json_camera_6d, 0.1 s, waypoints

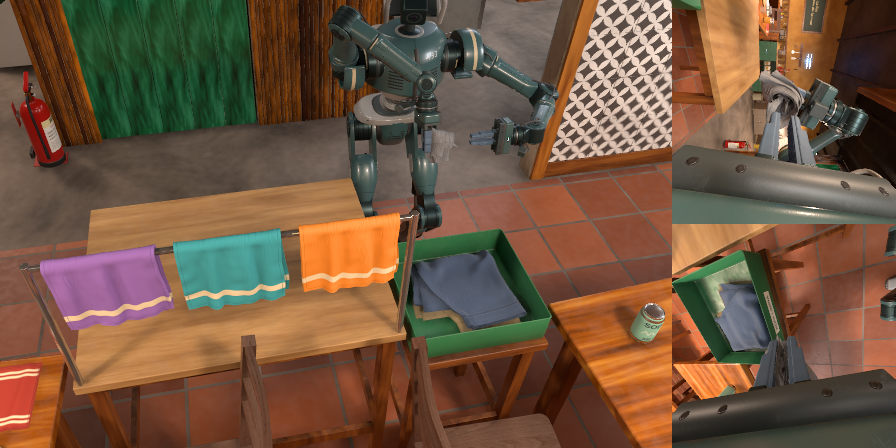R 287 -241 1999, 5 92 40, -18 -38 91, 10. L 442 -272 2016, -98 12 -15, -1 -82 -57, 12. Base. Camera 2242, 1 -72 -69
{"right": {"position": [0.287, -0.241, 1.999], "rotation": [-0.983, 0.119, -0.141, -0.177, -0.383, 0.907], "gripper": 0.010}, "left": {"position": [0.442, -0.272, 2.016], "rotation": [0.192, 0.553, -0.811, -0.014, -0.824, -0.566], "gripper": 0.012}, "base": [0.000, 0.000, 0.000]}

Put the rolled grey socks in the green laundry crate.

{"right": {"position": [0.287, -0.240, 1.999], "rotation": [-0.982, 0.119, -0.146, -0.181, -0.382, 0.906], "gripper": 0.006}, "left": {"position": [0.441, -0.271, 2.016], "rotation": [0.192, 0.554, -0.810, -0.013, -0.824, -0.566], "gripper": 0.012}, "base": [0.005, 0.001, 0.000]}
